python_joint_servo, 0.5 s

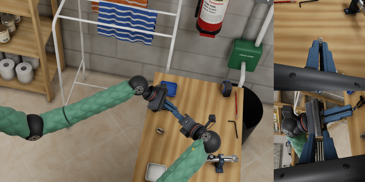R joints 40 18 -13 76 -88 88 -5, 918 -145 209, 2 95 -33, 47 -30 -83, 15. L joints 33 -3 -17 81 34 -64 138, 969 -79 120, 56 -61 -56, -80 -57 -18, 5. Torso joints 777. Camera 183 -776 1619, 38 47 -80, 83 -56 6
right.servo_j([0.695, 0.306, -0.235, 1.324, -1.531, 1.536, -0.094])
right.gripper.move(0.015)
left.servo_j([0.582, -0.057, -0.298, 1.419, 0.587, -1.111, 2.412])
left.gripper.move(0.005)
torso.move(0.777)

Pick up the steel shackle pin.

right.servo_j([0.690, 0.297, -0.243, 1.318, -1.538, 1.524, -0.103])
left.servo_j([0.588, 0.025, -0.335, 1.487, 0.890, -1.137, 2.069])
left.gripper.move(0.000)
